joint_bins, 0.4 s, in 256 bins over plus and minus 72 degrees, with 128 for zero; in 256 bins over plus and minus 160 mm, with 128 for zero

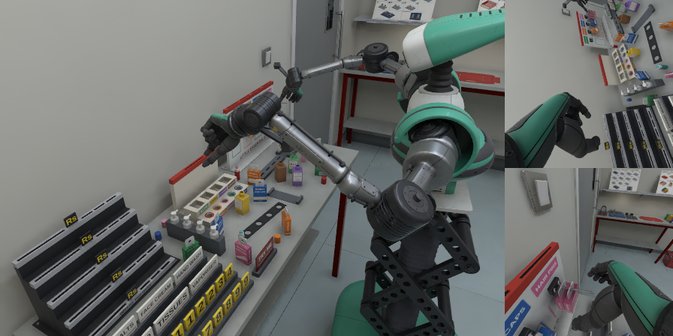R joints 110 54 -119 80 -125 83 -32, 607 -479 1048, 51 -14 -85, -27 -96 0, 84, tips 15 -3 125, 21 96 125, 4 96 125, -12 97 122, -28 97 106. L joints 65 78 -29 90 99 -71 -74, 536 452 1250, 64 27 -72, -38 92 1, 24, tips 15 -20 124, 15 -74 126, 6 -43 74, -10 -40 66, -22 -39 59. Torso joints 314. Base. Camera 162 1148 1675, 30 -81 -51, -94 -34 -3

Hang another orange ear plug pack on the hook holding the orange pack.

135 132 126 159 126 140 142 222 128 128 128 128 128 128 128 128 128 128 128 128 128 128 128 128 128 128 128 128 128 128 64 128 128 128 128 128 128 128 128 128 128 128 128 128 128 128 128 128 128 128
